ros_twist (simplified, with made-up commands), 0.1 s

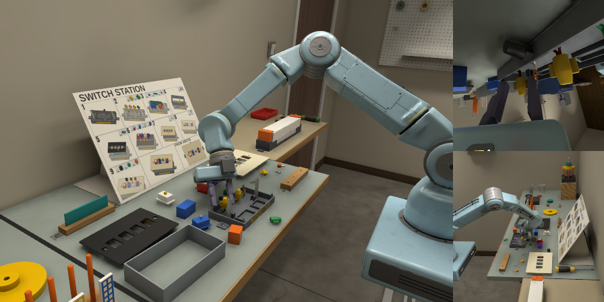R 503 266 37, -49 40 -77, -63 -78 0, 33. Camera 125 903 437, 49 -80 -34, -84 -54 5

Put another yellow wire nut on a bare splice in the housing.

twist: {linear: {x: 0.000, y: 0.000, z: 0.000}, angular: {x: 0.00, y: 0.00, z: 0.00}}
gripper: {position: 0.038}
